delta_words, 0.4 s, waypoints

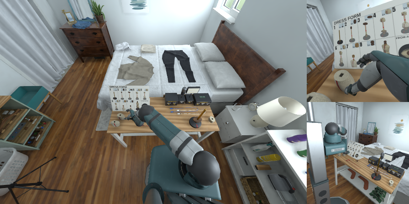R -285 946 510, -81 58 9, 11 0 99, 78, tips 16 1 125, 21 94 125, 4 93 125. Base. Head 7 55. Camera 1019, 0 81 58, 100 0 0

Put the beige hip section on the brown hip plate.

R left 61 down 42 away 6 ccw 3 close 1t499499500i500500500m500501500 B500500500
